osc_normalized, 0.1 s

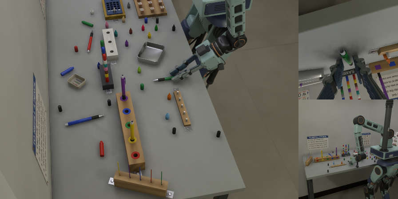R 244 318 802, 82 -3 -57, 4 100 0, 26. Base. Camera 615 1357 1921, -16 -63 -76, -97 24 0

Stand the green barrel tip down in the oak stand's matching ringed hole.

[0.002, -0.002, -0.004, 0.000, -0.006, -0.003, 1.00, 0.000, 0.000, 0.000]
